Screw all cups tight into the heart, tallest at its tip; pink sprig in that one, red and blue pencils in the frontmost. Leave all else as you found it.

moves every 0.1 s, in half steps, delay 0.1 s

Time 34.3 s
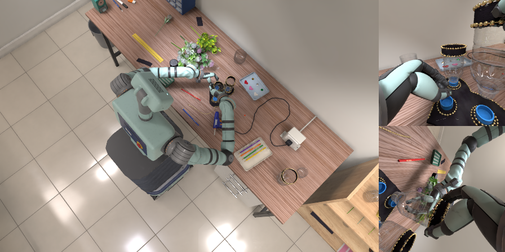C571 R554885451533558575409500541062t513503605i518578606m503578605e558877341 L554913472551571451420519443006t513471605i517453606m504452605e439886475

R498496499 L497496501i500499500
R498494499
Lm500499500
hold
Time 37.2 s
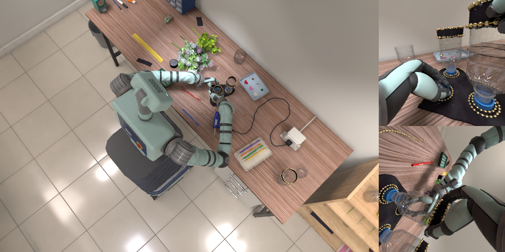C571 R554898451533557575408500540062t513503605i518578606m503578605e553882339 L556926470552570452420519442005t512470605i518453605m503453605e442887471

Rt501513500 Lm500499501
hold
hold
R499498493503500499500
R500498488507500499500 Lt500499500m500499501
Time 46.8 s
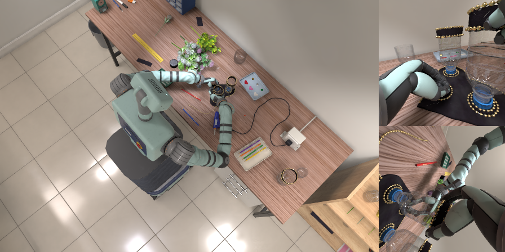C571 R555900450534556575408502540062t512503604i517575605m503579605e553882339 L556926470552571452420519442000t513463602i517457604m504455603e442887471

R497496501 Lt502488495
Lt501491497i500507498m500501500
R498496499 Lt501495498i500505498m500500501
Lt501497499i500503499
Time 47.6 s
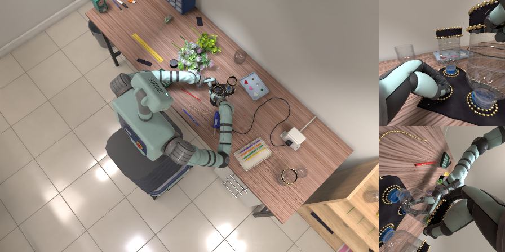C571 R555900451534557575408501540061t515503605i517576606m503579605e553882339 L556926470552571452420519442000t513464604i517456605m504456604e442887471

R498494503496500491500 Lt500501500i501500500
R500496504495500488500 Lt500501500
R501498503495500488500t498512500i500493500m501494500
R499500502 Li499500500
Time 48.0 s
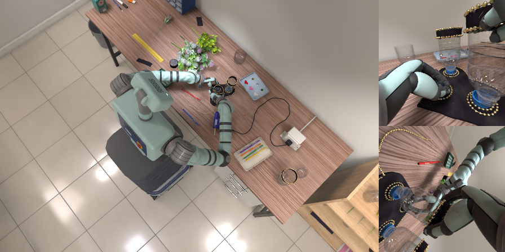C571 R555899451538556574409509540061t515503605i517576606m503579605e554881340 L556926470552571452420519442000t513466604i518455605m504455604e442887471

R500502500 Lm500498501
hold
Lt500501501
hold
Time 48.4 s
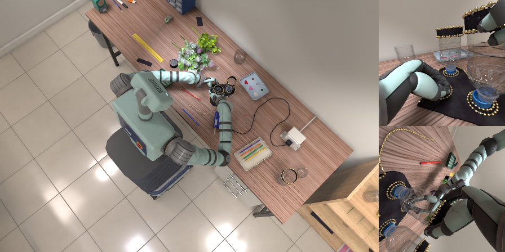C571 R555900451539556573409511540061t513503605i517575606m503579605e554881341 L556926470552571452420519442000t513466604i517455605m504455604e442887471

hold
R498494499t499512500 Lt500501500i500498500
R498490499
hold
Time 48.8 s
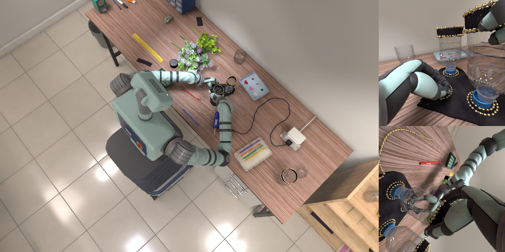C571 R555899451539556573409511540061t513503605i517575606m503579605e555881341 L556926470552570451420519442000t513468604i517455605m504455604e442887471

hold
Li500498501m499497502
Lt500501500
R500496500503500499500 Lm499496502
R499498497510500499500e485516494
R499500497515500497500 Lm500495502
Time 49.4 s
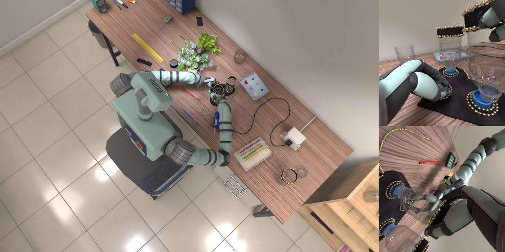C571 R555898451539555574409511540061t513503605i518575606m503579605e555881340 L556926470552570452420519442002t512469604i517452606m503455604e442887471

R499500497511500497500 Lm500495503
R498500499 Lm500495503
hold
Lm499495503
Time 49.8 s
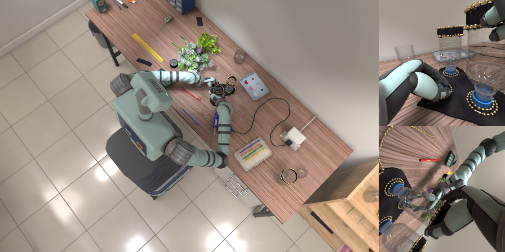C571 R555899451540549578409510540061t513503605i518575606m503579605e552884338 L556926470552571452420519442003t512469604i517452606m504454604e442887471

R498498499 Lm499494503
hold
hold
R498500499504500497500
R497500496506500497500
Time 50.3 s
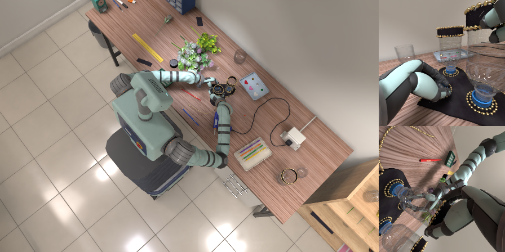C571 R555899451540548578409510540061t513503605i518575606m503579605e551884338 L556925470552571452420519442003t512469604i517452606m503453605e442887471

R497500496 Lm500494503
hold
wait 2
R499496502
hold
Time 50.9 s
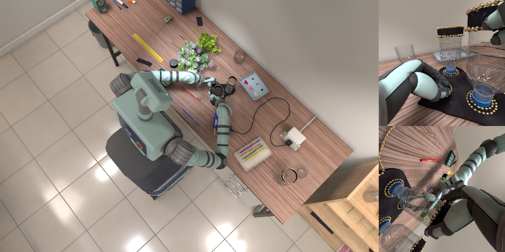C571 R555899451540547579409510541061t513503605i518575606m503579605e551885337 L556926470552571452420519442004t512469604i517452606m504453605e442887471

R500498500
R500500500
R500500500t498512500m502494500 Lm499495502
R498500499
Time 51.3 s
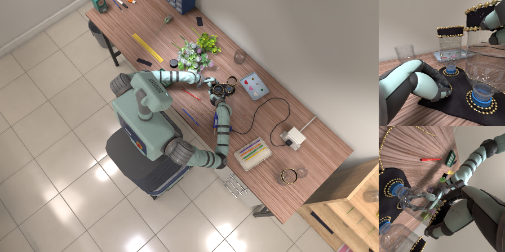C571 R555900451540547579409510541061t513503605i518575606m503579605e551885338 L556926470552571452420519442004t512469604i517452606m504452605e442887471

R498502499
hold
hold
L498502499
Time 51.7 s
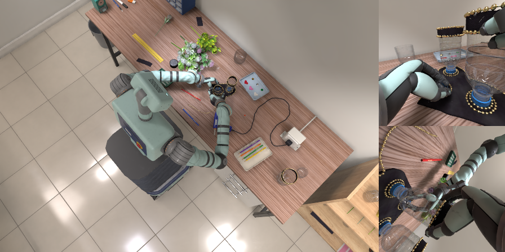C571 R555900451540547579409510541061t511503604i518575606m504579605e550885338 L556925470552570452420519442004t512469604i517452606m503451605e442887471

Rt501512500i499495500m500494500 Lm499496502
Lm499497502
R500498500500502500500
R497500501500516500500
R494500503500530500500
R491498504500534500500 Lm500498502
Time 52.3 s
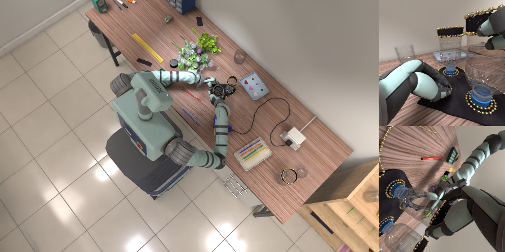C571 R555901451546547575413510548061t512503604i518575605m503579605e549887338 L556925470552570452420519442004t512469604i517452606m503451606e442887471

R493498505500536500500
R495498504500536500500
R495498504501536498500
R495496504501536498500 Lm499499501
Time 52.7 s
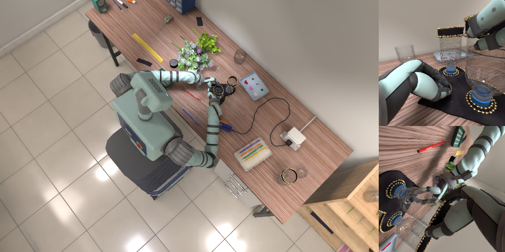C571 R555901452567547558431510572061t512503604i518575605m503579605e533897343 L556925470552570452421519442004t512469604i517452606m504451606e442887471

R495496504500536500500
R494496506500538500500e441518536
R496498507500538500500e457508533
R497498505500536500500e464504532 Lm499500500
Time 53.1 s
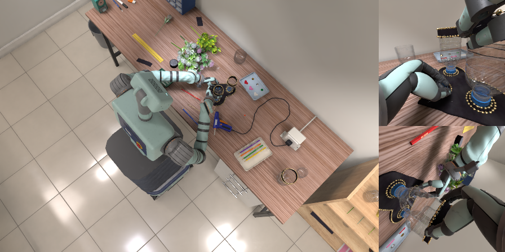C571 R554901452579547540451510586061t513503605i518575605m503579605e522901348 L556925470552570452421519442004t512469604i517452606m503451606e442887471

R497496505500536500500e467502534 Lm500501500
R499496506501536498500t501512500e471500536
R499496506501532498500e476496535
R498496503500520500500 Lm500501499
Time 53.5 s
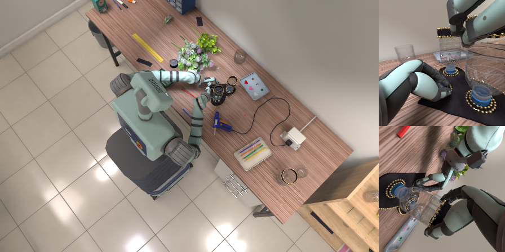C571 R554901453587547517476510596061t513503605i518575605m504579606e514902355 L556925470552570452421519442004t512469604i517452606m503451606e442887471

Lm500502499
hold
hold
R502498501500510500500e507496508 Lm500503499
